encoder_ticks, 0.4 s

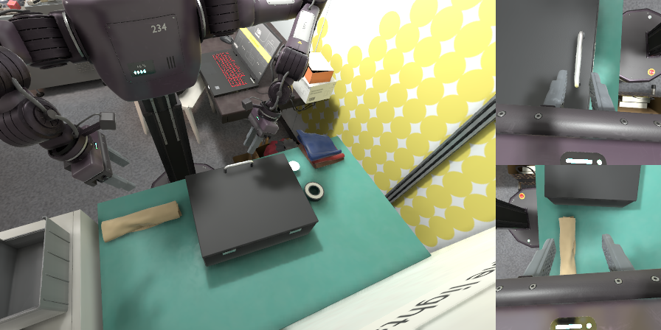R joints 122 63 -105 127 -71 29 70, 390 -151 366, 0 37 -93, 100 -1 0, 62. L joints 114 91 -127 136 -57 7 34, 330 208 224, 10 -47 -88, -98 13 -18, 30. Torso joints 808. Base. Camera 776 -58 848, -50 30 -82, 44 90 6
3438,2770,856,3490,1237,2373,2849,62,3343,3084,605,3601,1396,2122,2437,30,808,0,0,2048

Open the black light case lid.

3438,2770,856,3490,1237,2373,2849,62,3263,3014,563,3569,1514,2073,2419,30,808,0,0,2048
